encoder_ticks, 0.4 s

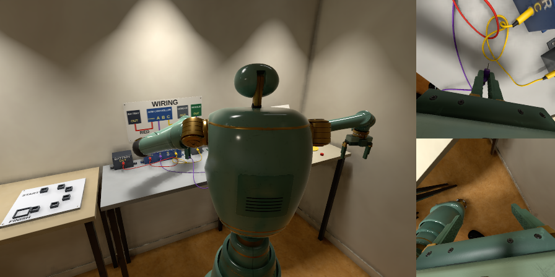R joints 79 10 78 101 55 138 21, 314 -597 122, 0 0 -100, 0 -100 0, 110. L joints 47 60 -41 120 117 -129 156, 412 312 71, -1 0 -100, 88 -47 -1, 11. Torso joints 291. Base. Camera -709 174 646, 93 1 -38, 1 -100 0
2949,2159,2941,3200,2675,3615,2292,110,2588,2731,1580,3417,3378,581,3821,11,291,0,0,2048

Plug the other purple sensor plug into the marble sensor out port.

2949,2160,2941,3198,2675,3615,2293,110,2744,2494,1459,3243,3373,485,3766,0,291,0,0,2048
